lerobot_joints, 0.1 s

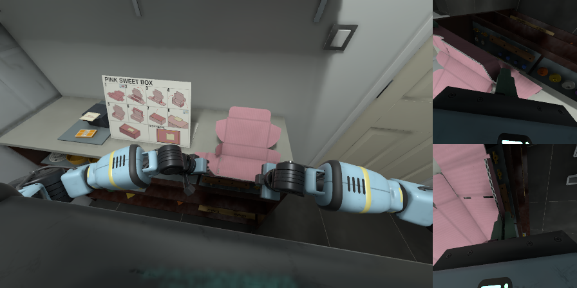R joints 77 40 -94 119 41 -71 -4, 417 -111 874, 38 16 -91, -92 2 -38, 3. L joints 57 43 -70 117 43 -62 74, 431 102 878, 37 -39 -84, 1 91 -42, 0. Torso joints 496. Base. Head 9 49. Camera 119 12 1418, 65 10 -75, 15 -99 0
{"right_j1.pos": 77.1, "right_j2.pos": 39.7, "right_j3.pos": -93.8, "right_j4.pos": 119.3, "right_j5.pos": 40.7, "right_j6.pos": -70.7, "right_j7.pos": -3.5, "right_grip.pos": 2, "left_j1.pos": 57.1, "left_j2.pos": 42.8, "left_j3.pos": -70.0, "left_j4.pos": 117.0, "left_j5.pos": 43.1, "left_j6.pos": -62.3, "left_j7.pos": 74.4, "left_grip.pos": 0, "t1.pos": 496.0, "forward.pos": 0.0, "left.pos": 0.0, "turn_left.pos": 0.0, "pan.pos": 8.7, "tilt.pos": 48.7}

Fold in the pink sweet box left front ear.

{"right_j1.pos": 77.2, "right_j2.pos": 39.7, "right_j3.pos": -93.8, "right_j4.pos": 119.3, "right_j5.pos": 41.0, "right_j6.pos": -70.5, "right_j7.pos": -4.2, "right_grip.pos": 0, "left_j1.pos": 59.6, "left_j2.pos": 37.3, "left_j3.pos": -69.7, "left_j4.pos": 112.1, "left_j5.pos": 44.0, "left_j6.pos": -64.4, "left_j7.pos": 73.7, "left_grip.pos": 0, "t1.pos": 496.0, "forward.pos": -0.1, "left.pos": 0.0, "turn_left.pos": 0.0, "pan.pos": 8.6, "tilt.pos": 48.7}
